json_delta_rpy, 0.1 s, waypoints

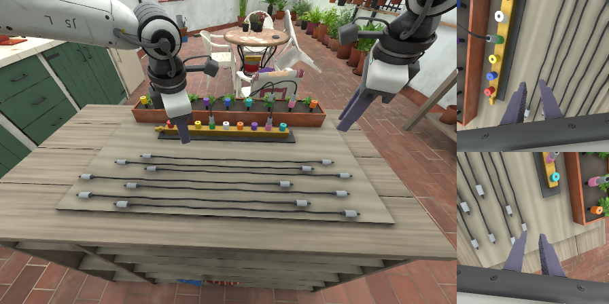R 509 -294 176, 20 -7 -98, 87 -44 21, 25. L 524 125 121, 22 6 -97, -90 -38 -23, 26. Base. Head 0 46. Camera 151 0 434, 70 0 -72, 0 -100 0

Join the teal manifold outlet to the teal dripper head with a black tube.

{"right": {"position": {"x": -3.6, "y": -3.0, "z": -24.9}, "rotation": {"roll": -6.9, "pitch": 4.7, "yaw": 3.7}}, "left": {"position": {"x": 2.4, "y": 39.9, "z": -11.2}, "rotation": {"roll": 7.2, "pitch": 4.3, "yaw": -3.8}}, "base": {"forward": -0.5, "left": 0.0, "turn_left": 0.0}, "head": {"pan": 0.1, "tilt": 0.0}}
